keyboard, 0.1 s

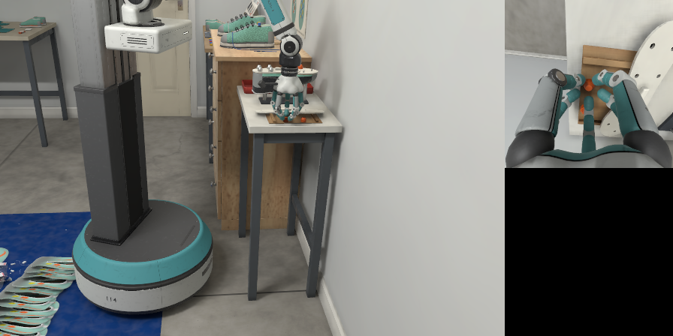R 142 530 1566, 0 100 0, 66 0 75, 30, tips 0 -23 147, 21 -7 147, 14 19 146, -13 18 146, -22 -7 147. Camera 1379, 1 43 90, 100 -3 0

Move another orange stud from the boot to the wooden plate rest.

> d2 r18 w6 x4 thumb 0 1 -1 index -3 1 -2 middle -1 -1 -1 ring 2 -2 0 little 3 1 0
